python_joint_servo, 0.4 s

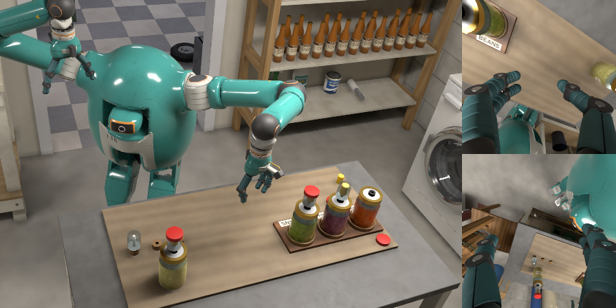R joints 131 60 -53 106 136 -115 -56, 284 -114 396, 0 0 -100, -85 53 0, 126, tips 0 -75 146, 12 74 147, -12 74 147. L joints 109 105 -81 94 -71 101 -17, 398 490 231, 0 -1 -100, 85 -52 0, 57, tips 0 38 145, 12 -36 146, -12 -36 146. Torso joints 462. Base. Camera 1516 566 1259, -77 -11 -63, -22 97 10
right.servo_j([2.278, 1.053, -0.918, 1.852, 2.368, -2.007, -0.970])
right.gripper.move(0.126)
right.move_thumb(0.000, -0.075, 0.146)
right.move_index(0.012, 0.074, 0.147)
right.move_middle(-0.012, 0.074, 0.147)
left.servo_j([1.910, 1.836, -1.422, 1.646, -1.247, 1.765, -0.297])
left.gripper.move(0.057)
left.move_thumb(0.000, 0.038, 0.145)
left.move_index(0.012, -0.036, 0.146)
left.move_middle(-0.012, -0.036, 0.146)
torso.move(0.462)
base.move(0.000, 0.000, 0.000)

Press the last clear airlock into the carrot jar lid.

right.servo_j([2.281, 1.053, -0.917, 1.852, 2.369, -2.008, -0.969])
left.servo_j([1.975, 1.672, -1.525, 1.741, -1.229, 1.643, -0.063])
left.move_thumb(0.000, 0.037, 0.145)
left.move_index(0.012, -0.037, 0.146)
